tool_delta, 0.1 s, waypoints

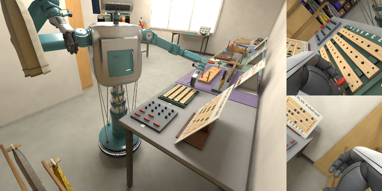R -327 163 675, 0 100 0, 72 0 -69, 33, tips 15 23 124, 24 71 125, 6 70 125. L 465 543 1146, -1 100 0, 61 0 79, 5, tips 15 -37 124, 24 -57 125, 6 -58 125. Base. Camera 595, 2 50 86, 100 -4 0

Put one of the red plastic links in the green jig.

R500500501500500500499t500500500i500501500 L500503506500500500495t501489497i499506498m500506497 B500500500
